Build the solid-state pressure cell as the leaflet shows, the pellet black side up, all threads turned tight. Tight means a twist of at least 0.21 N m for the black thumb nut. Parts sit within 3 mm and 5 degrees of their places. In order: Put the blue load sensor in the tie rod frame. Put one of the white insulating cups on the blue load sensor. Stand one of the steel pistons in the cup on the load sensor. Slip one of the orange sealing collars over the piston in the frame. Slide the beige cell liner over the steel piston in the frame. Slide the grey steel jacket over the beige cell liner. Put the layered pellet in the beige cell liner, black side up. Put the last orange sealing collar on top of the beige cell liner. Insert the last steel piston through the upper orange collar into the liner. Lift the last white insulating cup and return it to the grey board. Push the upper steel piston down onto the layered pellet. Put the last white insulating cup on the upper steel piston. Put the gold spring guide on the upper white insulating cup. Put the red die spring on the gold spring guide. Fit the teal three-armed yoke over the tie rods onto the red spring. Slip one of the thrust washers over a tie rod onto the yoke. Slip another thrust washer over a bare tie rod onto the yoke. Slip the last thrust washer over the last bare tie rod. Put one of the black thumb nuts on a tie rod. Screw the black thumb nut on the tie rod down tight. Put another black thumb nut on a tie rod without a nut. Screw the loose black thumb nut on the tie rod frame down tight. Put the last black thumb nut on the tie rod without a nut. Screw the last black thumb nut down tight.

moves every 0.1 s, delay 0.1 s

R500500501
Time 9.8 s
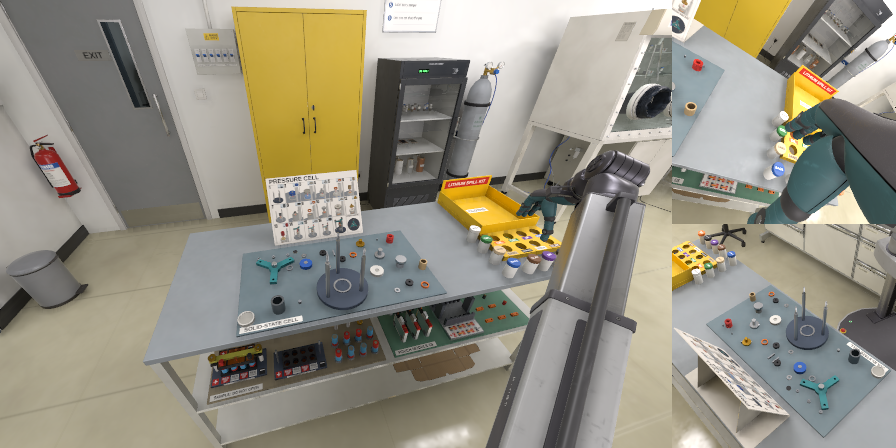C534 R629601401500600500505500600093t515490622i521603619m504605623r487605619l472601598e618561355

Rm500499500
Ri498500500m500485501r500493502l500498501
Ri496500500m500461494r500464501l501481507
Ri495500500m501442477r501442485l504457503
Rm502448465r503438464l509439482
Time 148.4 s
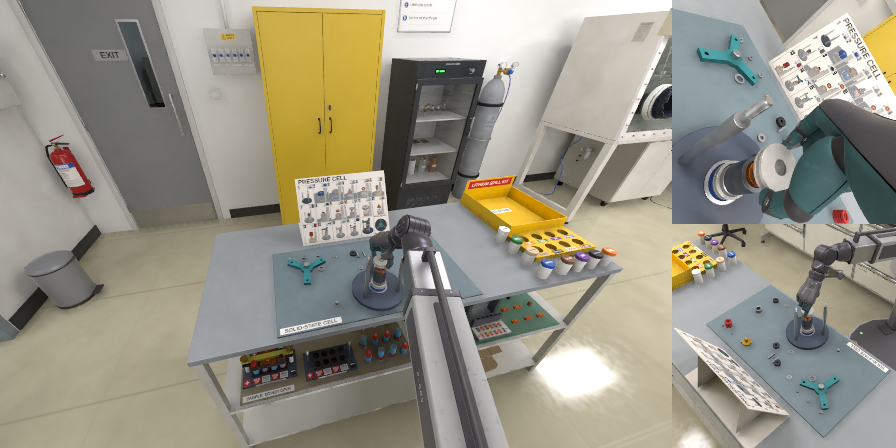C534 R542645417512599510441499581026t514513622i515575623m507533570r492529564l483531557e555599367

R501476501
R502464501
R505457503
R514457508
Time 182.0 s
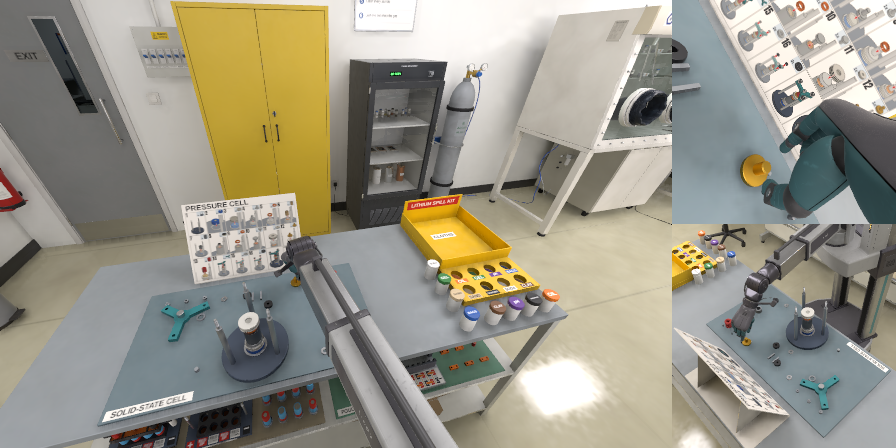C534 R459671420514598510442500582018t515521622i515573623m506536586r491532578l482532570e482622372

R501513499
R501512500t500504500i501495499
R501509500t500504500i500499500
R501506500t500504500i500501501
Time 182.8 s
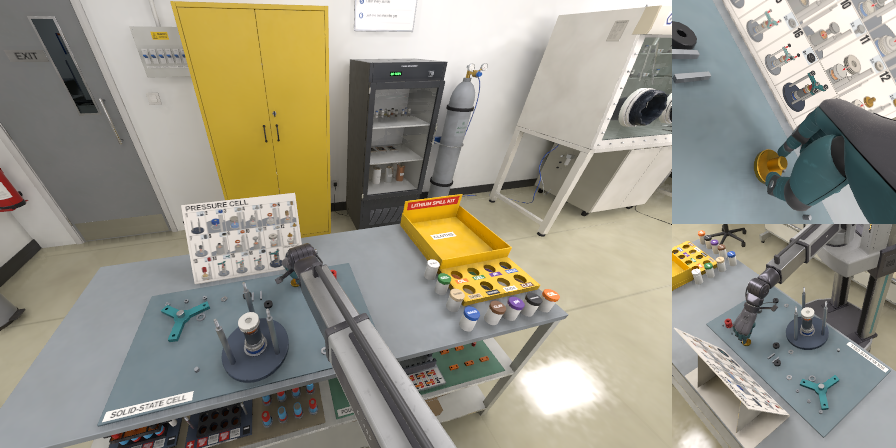C534 R459678420514598510442500582004t515532622i515565623m506536586r491532578l482532570e482627372

Rt500505500i501495499
Rt500504500
Rt500502499i500501500
Rt501506497i500496499m500499498r500499497l501500498
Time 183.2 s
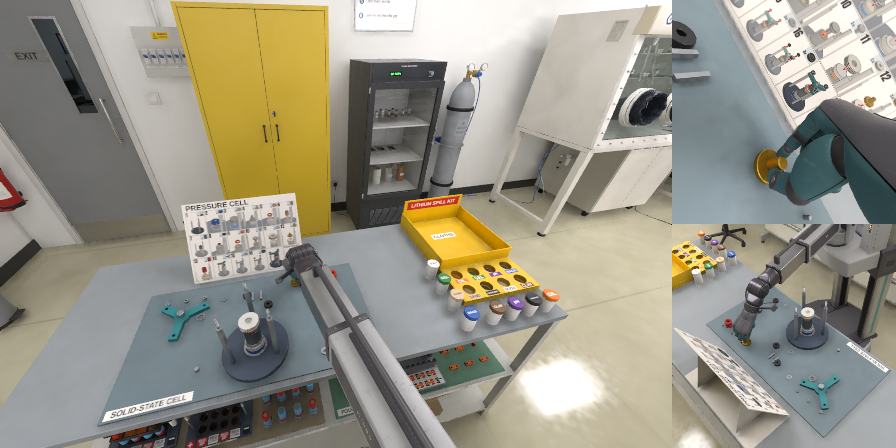C534 R459678420514598510442500582000t515535623i516562622m506536586r491532578l482532570e482627372

Rt501511495i501490498m500498496r500499496l501499496
Ri502488497m500498496r500499496l502499496
Rt501510496m500498496r500499496l502499496
Rt501512496i502487497m500498496r500499496l502500496
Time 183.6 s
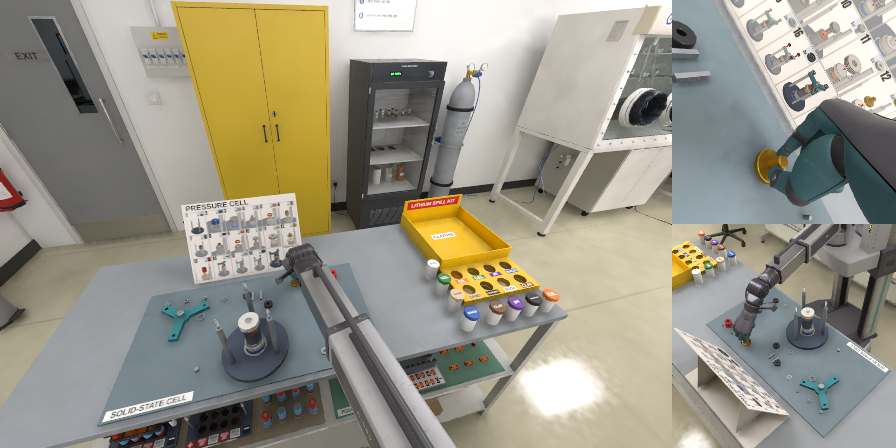C534 R459678420514598510442500582000t515537621i516562622m506534582r492530575l483531566e482627372

R501498500m501499496r500499496l501499496
R500488498t502512496m501499496r500499496l501499496
R499477494m500499496r500499496l500499496
R495468483t502514495i501489497m500499496r500499496
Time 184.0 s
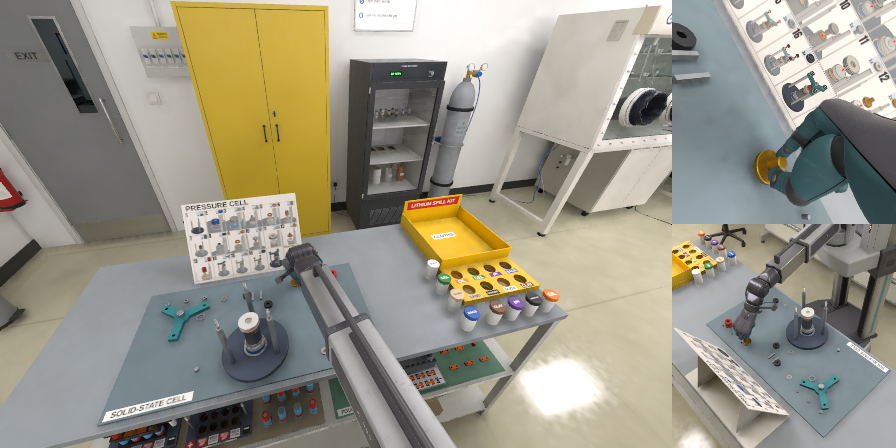C534 R459675419514599510442500582000t515536622i516560622m507533578r492529571l484530561e482623371

R491464472i501490497m500499496r500499496
R489464466m500499496r500499496l500501498
R488466463
R488467462m500500497r500500497
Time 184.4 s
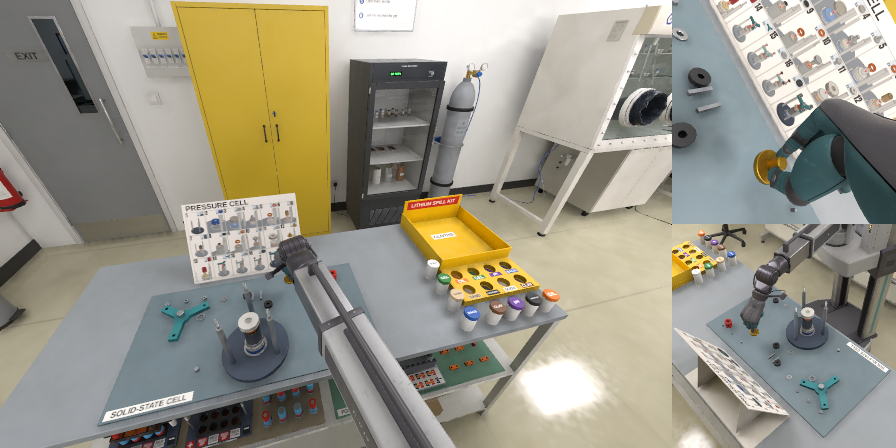C534 R454660407514598510442500582000t515536622i516560622m507531573r492528567l483530558e478611357

R487467461
R487468461
R487468462m500501498r500501497
R487468462
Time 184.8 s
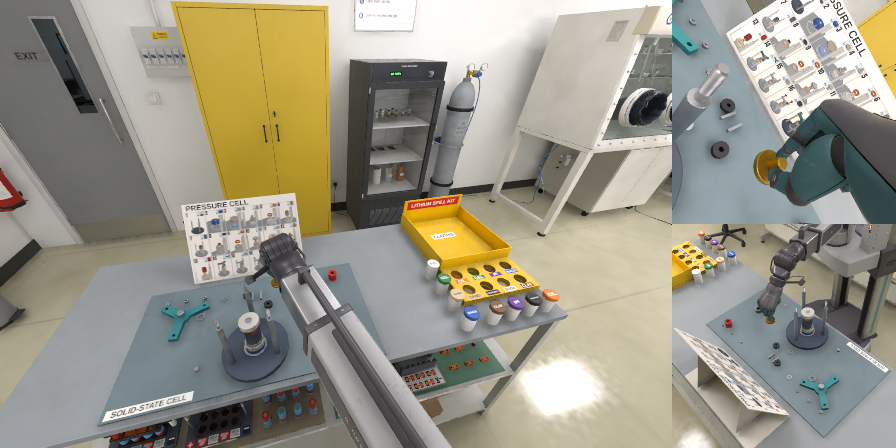C534 R448646389514598511442499582000t515536622i516560622m507532571r492528565l483531557e474599342

R487468462
R487469461
R487472461
R486481459
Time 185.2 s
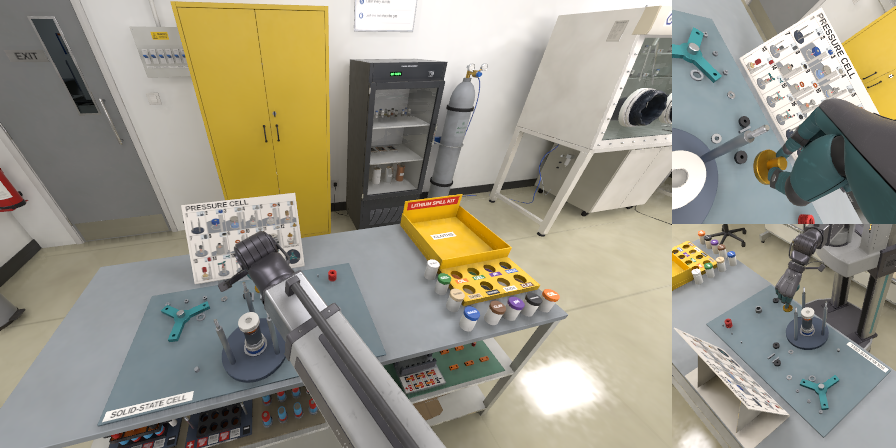C534 R442632372514598511442499582000t515536622i516560622m507532570r492529564l483531557e469589327

R486493461
R491513473
R496530486
R499531496
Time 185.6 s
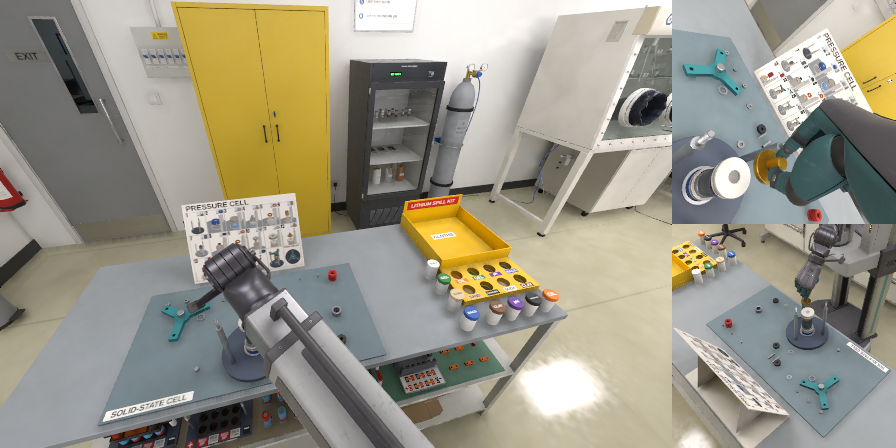C533 R436633358514598511443500582000t515536622i516560622m507532570r492529564l483531557e466593316

R500523500
R501511501
hold
hold
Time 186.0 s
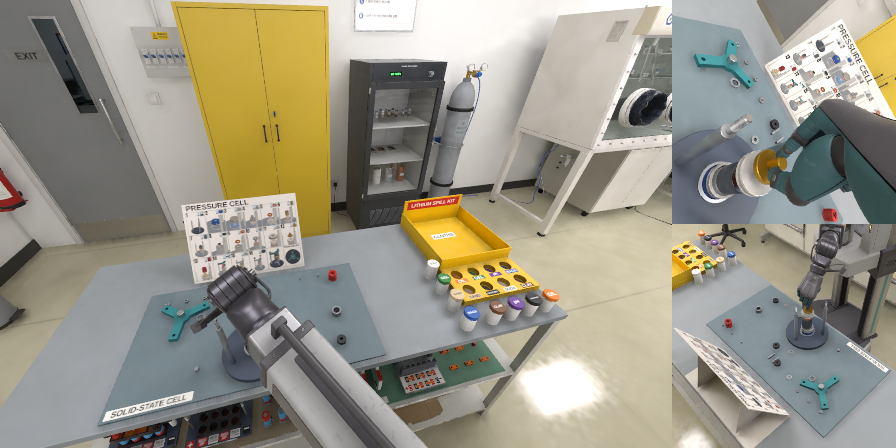C534 R436642357514598510442500582000t515536622i516560622m507532570r492529564l483531557e466598316

hold
R502500501
R502500500501500500500
R502501500502500499500t503514495
R502501500502500499500
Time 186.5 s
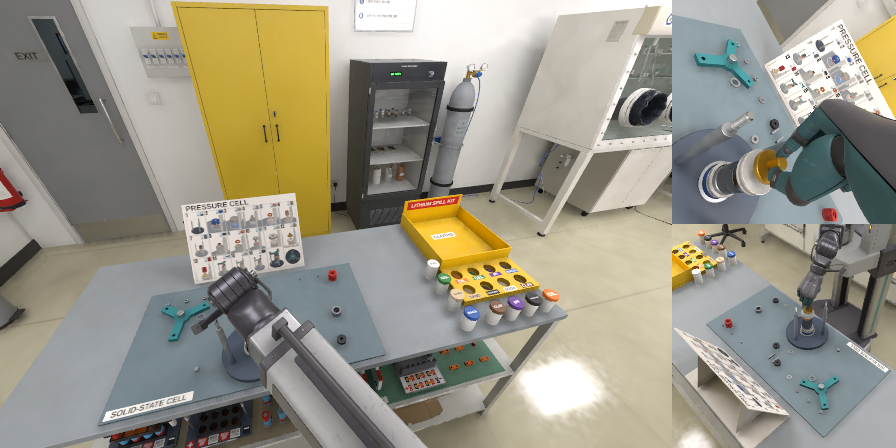C534 R436642357515598512442499582000t515536622i516560622m507532570r492529564l483531557e467598315

R502501500502500500500
R502501500
R502503500501500500500
R501504500501500500500
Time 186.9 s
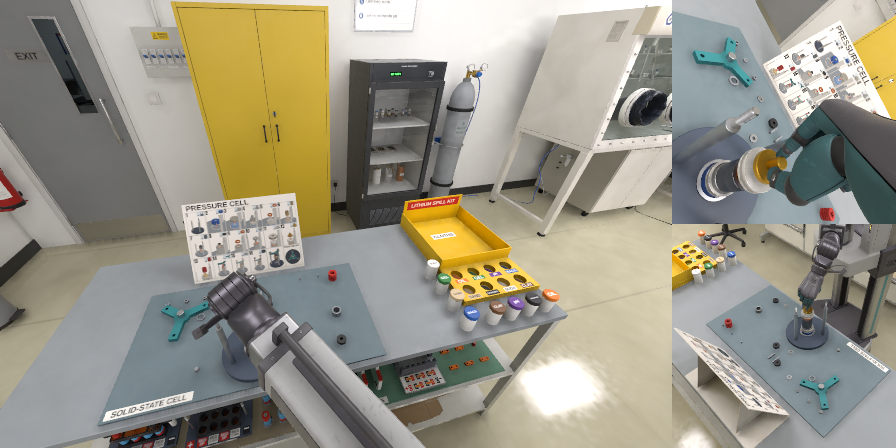C534 R437643357515598514442497582000t516536622i516560622m507532570r492529564l483531557e467600314

R501504500
R501504500
R501504500
hold
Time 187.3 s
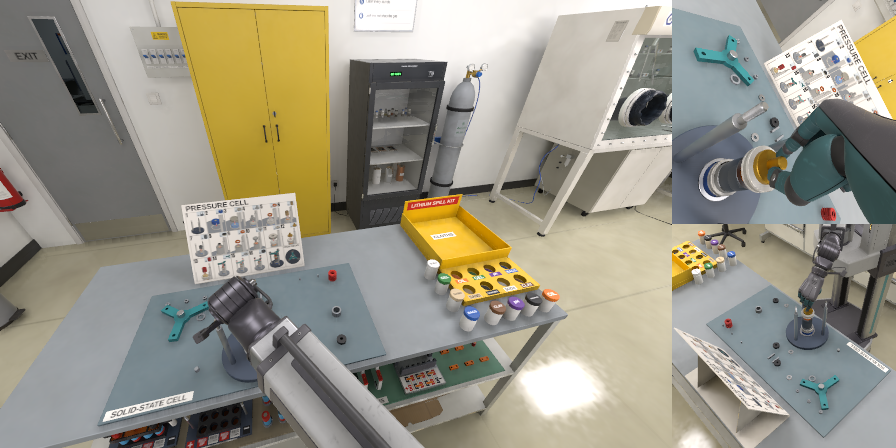C534 R437645356515598514442497582000t515536622i516560622m507532570r492529564l483531557e467601313

R501499501
hold
hold
hold
